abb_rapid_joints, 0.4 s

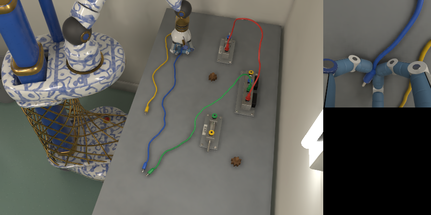R joints -39 45 -35 109 -140 -39 8, 491 91 -1, 0 0 -100, -88 47 0, 5, tips 0 -17 132, 5 3 131, -7 6 130. Torso joints 527. Base. Camera 249 -1044 1174, 8 57 -82, 99 -13 0
MoveAbsJ [-39.5,45.0,-35.2,109.1,-140.2,-39.2,7.8], vmax, fine, tool0;
g_MoveTo 4.8;
Set_thumb [0.0,-16.7,132.0];
Set_index [4.5,3.4,131.0];
Set_middle [-6.6,5.9,130.5];
Set_torso [527.0];
Set_base [0.0,0.0,0.0];

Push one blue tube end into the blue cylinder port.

MoveAbsJ [-43.7,42.4,-39.6,108.4,-144.4,-42.3,11.2], vmax, fine, tool0;
g_MoveTo 0.0;
Set_thumb [0.0,-5.7,126.0];
Set_index [-7.5,-4.6,121.1];
Set_middle [4.4,-2.1,121.5];
Set_base [0.1,-0.1,0.0];
